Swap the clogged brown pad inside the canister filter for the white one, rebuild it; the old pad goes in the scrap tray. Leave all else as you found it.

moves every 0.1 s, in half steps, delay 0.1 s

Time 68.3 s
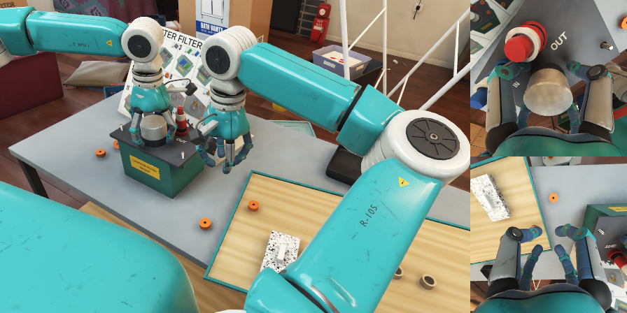C538 R499598365500600500479500598033t500477623i523500623m500523623r477500623e555557321 L458606398500600500586500449073t500543623i543500623m500457623r457500623e387553391

hold
hold
Lt500492500i492500500m500508500r508500500
Lt500488500i488500500m500512500r512500500
Lt500488500i488500500m500512500r512500500
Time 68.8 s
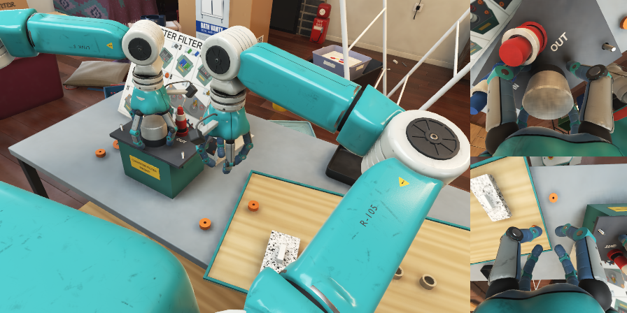C538 R499598365500600500479500598033t500477623i523500623m500523623r477500623e555557321 L458607398500600500586500449066t500539623i540500624m500460624r460500623e387553391

Lt500495499i492500498m500508498r508500498
Lt500484494i475500490m500524491r524500491
L498498498t500470485i458500476m500541476r540500477
Lt500464479i452500466m500548467r547500467
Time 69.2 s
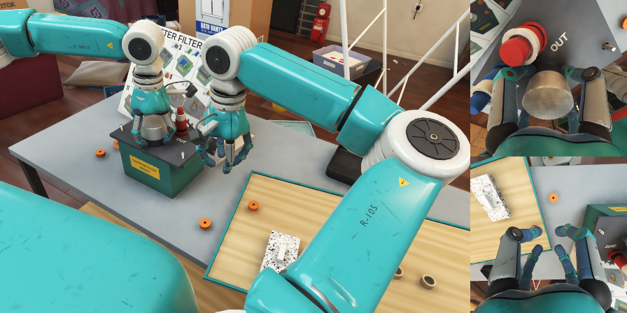C538 R499598365500600500479500598033t500477623i523500623m500523623r477500623e555557321 L458607398500600500586500449053t500533623i534500623m500466623r467500623e387553391

Li452500467r546500469
Lt500467482
Lr544500470
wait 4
L500494500
hold
hold
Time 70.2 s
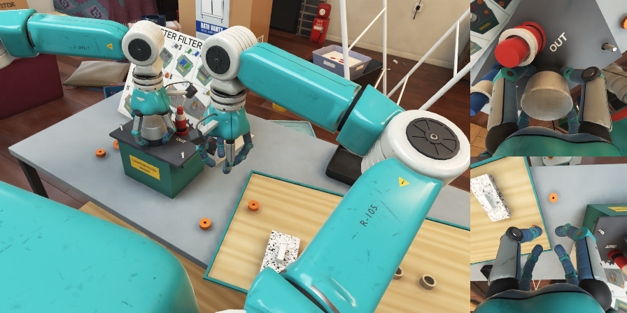C538 R499598365500600500479500598033t500477623i523500623m500523623r477500623e555557321 L458607398499600500586500449051t500531622i534500623m500466623r469500622e387553391

L500494498
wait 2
L500490498
L500486498
L500478498m501548467r544499470
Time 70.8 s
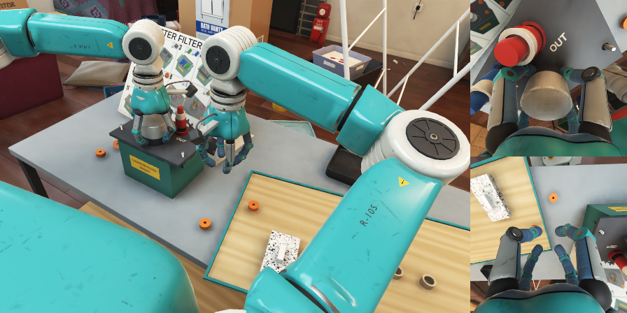C538 R499598365500600500479500598033t500477623i523500623m500523623r477500623e555557321 L458606398499600500586500449051t500531622i534500623m500466623r469500622e387553391

L498468498i452499466m501548467r544499470
L498456498i452499466m501548467r544499470
L496442502i452499466m502548467r544499470
R496496502 L479440511i452499466m502548467r544499470
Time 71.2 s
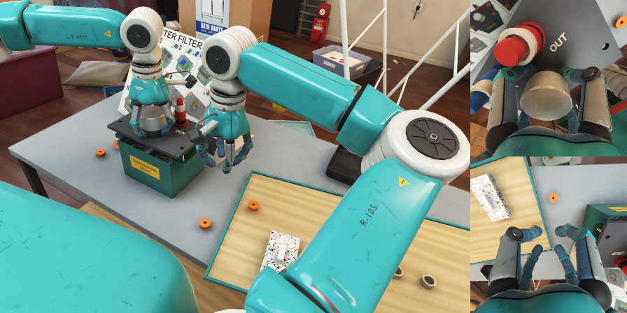C538 R499598365500600500479500598033t500477623i523500623m500523623r477500623e555557321 L458598398500600499586500449051t500531622i534500623m500466623r469500622e387549390

R492498508 L459446522i452499466m502548467r544499470
R483498515 L440466535i452499466m502548467r544499470
R477498523 L430486540i452499466m502548467r544499470
R466500532 L425496544i452499466m502548467r544499470
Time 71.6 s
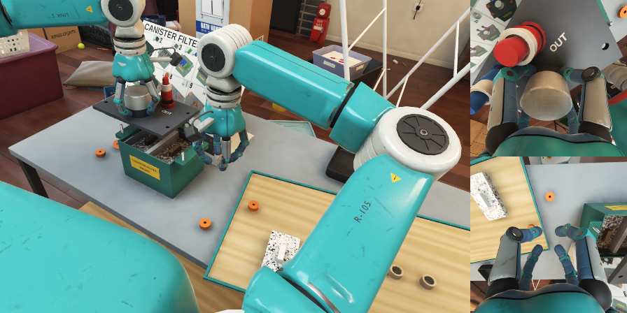C538 R496598369500600500479500598033t500477623i523500623m500523623r477500623e552557324 L446591405500600499586500449051t500531622i534500623m500466623r469500622e377547390

R454500544 L425494544i452499466m502548467r544499470
R441500561 L426494542i452499466m502548467r544499470
R430500574 L426494542i452499466m502548467r544499470e442502495
R424500580 L426496542i452499466m502548467r544499470e446502493
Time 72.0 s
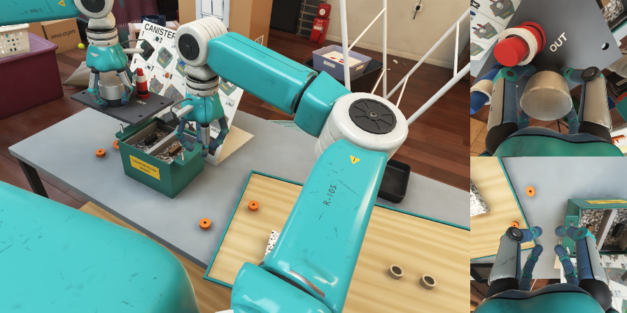C538 R483599382500600499479500598032t500477623i523500623m500523623r477500623e537557334 L430591415500600500586500449051t500531622i534500623m500466623r469500622e363548390

R426502576 L430494540i452499466m502548467r544499470e450504491
R443502557 L444494531i452499466m502548467r544499470e464500492
R462498538 L463494520i452499466m502548467r544499471
R481498519 L484492507i452499466m503548467r544498471
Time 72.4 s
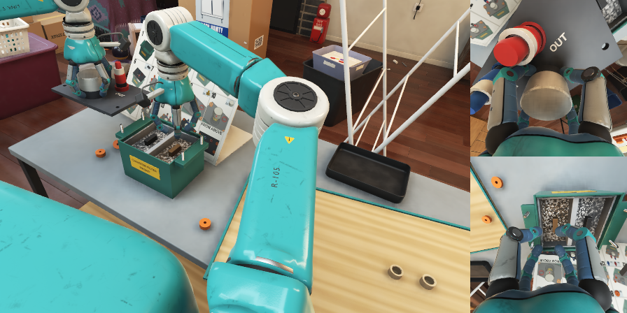C538 R471600396500600499479501598032t500477623i523500623m500523623r477500623e518557341 L417592423500600500586500449051t500531622i534500623m500466623r469500622e355549388

R492498508 L494494502i452499466m503548467r544498471
Li452499466m503548467r544498471
Li452499466m503548467r544498471
Li452498466m503548467r544498471
Li452498465m503548466r544498471
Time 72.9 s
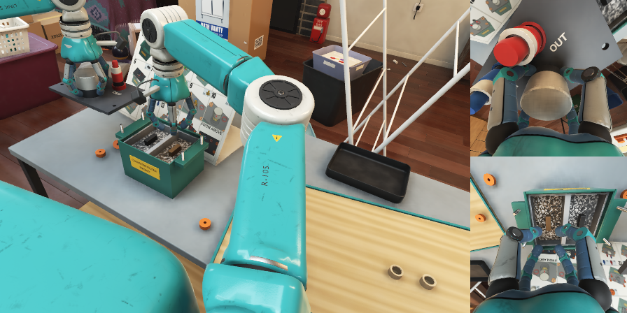C538 R470600397500600500479500598032t500477623i523500623m500523623r477500623e516558342 L416592423499600500586500449051t500531622i534500623m500466623r469500622e355549388

Li452498465m503548466r544498471
Li452498465m503548466r544498471
Li452498465m503548466r544498471
Li452498465m503548466r543498471
Li451498465m503548466r543498471
Li451498465m503548466r543498471
Li451498465m503548467r543498472
Li451498465m503548466r543498472
R500504496 Lt500468483i451498465m503548466r543498472
R500520496500498498500 Li451498465m503548466r543498472
R500538498 Li451498465m503548466r543498472
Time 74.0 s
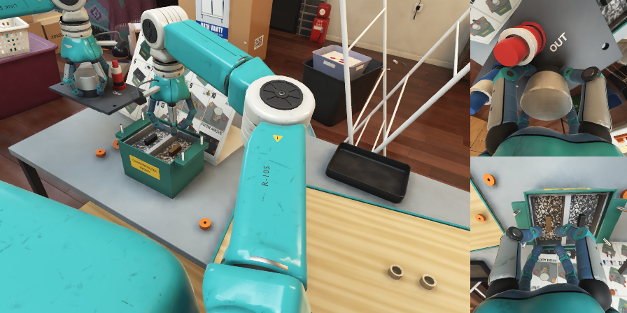C538 R470601397500600500479500598032t500477623i523500623m500523623r477500623e516559342 L416592423499600500586500449051t500531622i534500623m500466623r469500622e355549388

R498552498500496500500 Li451498465m503548466r543498472
R498552496 Li451498464m503548466r543498472
R498544496500498500500 Li451498464m503548466r543498472
R498530498 Li451498464m503548466r543498472
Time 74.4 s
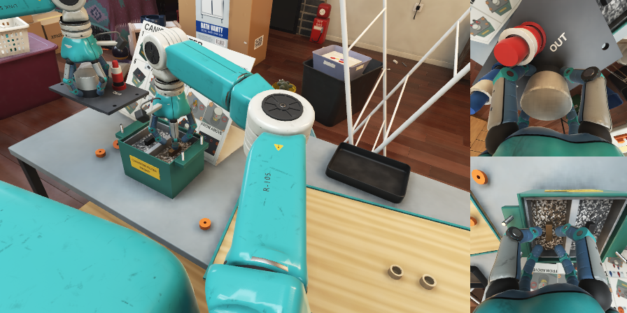C538 R470612397500600500477500597032t500477623i523500623m500523623r477500623e518565342 L417592423499600500586500449051t500531622i534500623m500466623r469500622e355549388

R500520498 Li451498464m503548466r543498472
R500510498 Li451498464m503548466r543498473
Li451498464m503548466r543498473
Li451498464m503548466r543498473
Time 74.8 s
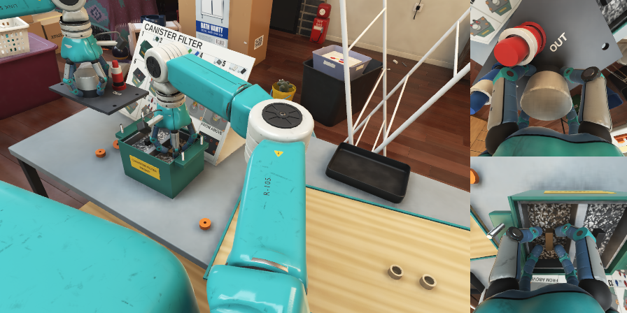C538 R470617397501600500476500597032t500477623i523500623m500523623r477500623e518567343 L416592423499600500586500449051t500531622i534500623m500466623r469500622e355549388

Li451498464m503548466r543498473
Li451498464m503548466r543498473
Rt500509500i492500500m500491500r509500500 Li451498464m504548466r543498473
Rt500503499i497500499m500496499r504500499 Li451498463m504548465r543498473
Rt500507497i490500496m500490496r510500496 Li451498463m504548465r543498473
Rt500510495i485500493m500485493r515500493 Li451498463m504548465r543498473
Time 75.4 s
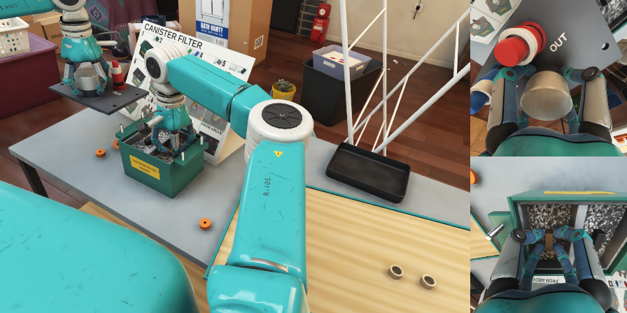C538 R470617397501600500476501597021t500483622i518500622m500517622r483500622e518567343 L416592423499600500586500449051t500531622i534500623m500466622r469500622e355549388

Rt500502501i499500501m500501501r498500501 Li451498463m504548465r542497473
Rt500499500i500500501m500499500r501500500 Li451498463m504548465r542497473
Rt500504498i494500497m500493497r508500497 Li451498463m504548465r542497473
Rt500509494i487500492m500485492r515500492 Li451498463m504548465r542497473
